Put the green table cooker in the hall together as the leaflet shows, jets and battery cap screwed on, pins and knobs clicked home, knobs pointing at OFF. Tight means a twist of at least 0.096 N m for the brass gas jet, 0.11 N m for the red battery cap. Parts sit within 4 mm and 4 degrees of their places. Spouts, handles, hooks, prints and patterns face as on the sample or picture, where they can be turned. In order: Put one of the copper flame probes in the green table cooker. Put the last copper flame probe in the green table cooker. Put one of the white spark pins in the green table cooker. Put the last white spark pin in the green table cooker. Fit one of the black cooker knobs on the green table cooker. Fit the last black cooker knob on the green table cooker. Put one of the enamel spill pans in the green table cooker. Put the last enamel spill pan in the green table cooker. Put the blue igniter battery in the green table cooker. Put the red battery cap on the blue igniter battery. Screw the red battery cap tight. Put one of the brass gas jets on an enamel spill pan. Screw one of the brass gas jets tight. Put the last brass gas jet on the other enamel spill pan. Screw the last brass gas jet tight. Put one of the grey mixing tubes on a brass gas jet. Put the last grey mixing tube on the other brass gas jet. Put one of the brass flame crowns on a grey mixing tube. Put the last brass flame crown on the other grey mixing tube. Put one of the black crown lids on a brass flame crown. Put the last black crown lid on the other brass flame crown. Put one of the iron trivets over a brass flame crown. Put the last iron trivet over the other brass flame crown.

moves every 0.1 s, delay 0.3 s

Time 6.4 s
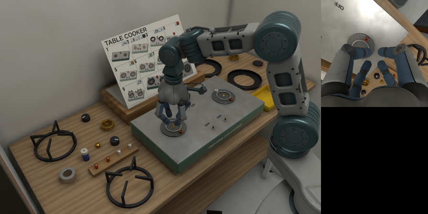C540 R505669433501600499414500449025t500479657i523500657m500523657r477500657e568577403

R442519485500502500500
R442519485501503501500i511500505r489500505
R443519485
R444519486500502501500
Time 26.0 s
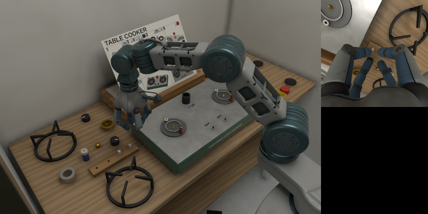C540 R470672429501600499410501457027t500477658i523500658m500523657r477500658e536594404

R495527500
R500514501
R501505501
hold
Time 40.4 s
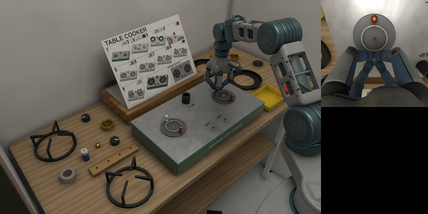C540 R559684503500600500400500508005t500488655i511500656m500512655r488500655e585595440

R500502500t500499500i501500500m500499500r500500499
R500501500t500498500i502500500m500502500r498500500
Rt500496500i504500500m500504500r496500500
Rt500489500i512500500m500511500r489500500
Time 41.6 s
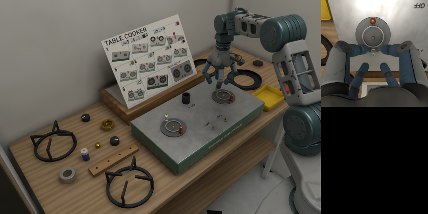C540 R559673500500600500400500508048t500466657i533500657m500534657r467500657e586591437

R489494434
R489498434
R489500434
R489500434
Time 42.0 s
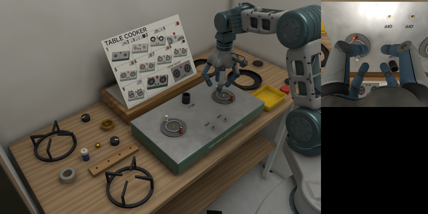C540 R555664478500600501400500508048t500466657i533500657m500533657r467500657e590579421

R488500434
R488500434
R489501434
R489501434
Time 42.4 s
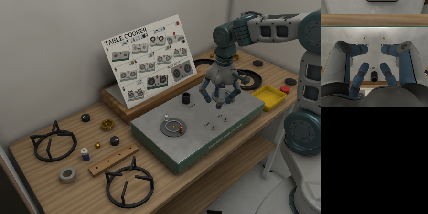C540 R550664451500600501400500508048t500466657i533500657m500533657r467500657e595573403

R489500434
R488500434
R488501433e512505497
R488501434e507503509
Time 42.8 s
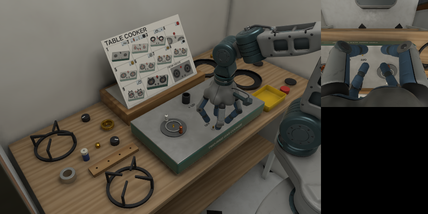C540 R545664424500600501400500508048t500466657i533500657m500533657r467500657e602571390

R489500434e498500516
R489500434e487497516
R488500433e478496511
R488500433
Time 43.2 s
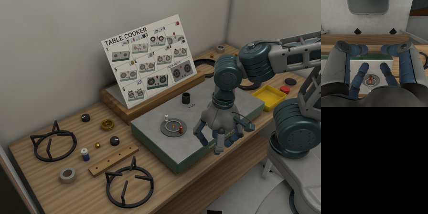C540 R540664397500600501400500508048t500466657i533500657m500533657r467500657e607573389

R488500433
R488500433
R488500433
R488500433
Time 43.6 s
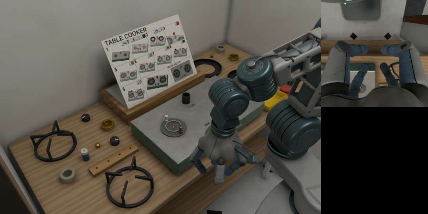C540 R536664370500600501400500508048t500466657i533500657m500533657r467500657e600572393

R488500433
R489500433
R489500434
R489500434
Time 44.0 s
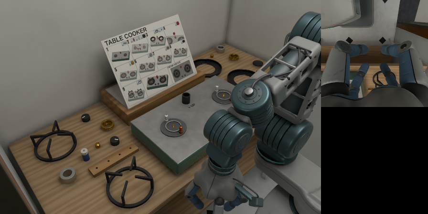C540 R530664342500600501400500508048t500466657i533500657m500533657r467500657e583571387

R489500434
R489500435
R489500435
R489500437
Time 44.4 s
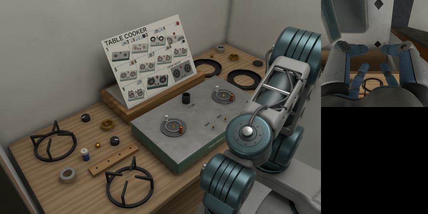C540 R526664315500600500400500508048t500466657i533500657m500533657r467500657e568572371

R490501441
R492500453
R494500468
R497500484
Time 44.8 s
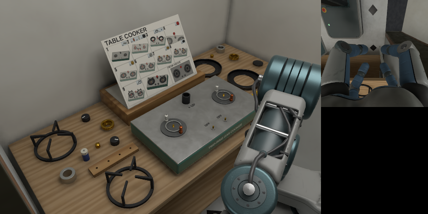C540 R522664291501600500400500508048t500466657i533500657m500533657r467500657e556575350

R499500495
hold
hold
R500500501
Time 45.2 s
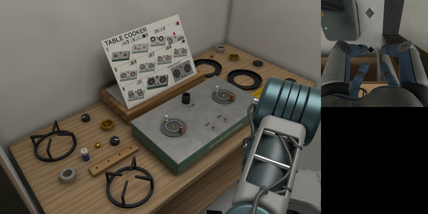C540 R519664276500600500400500508048t500466657i533500657m500533657r467500657e552579338

hold
B501500500
B509500500
B523500499
B537500498
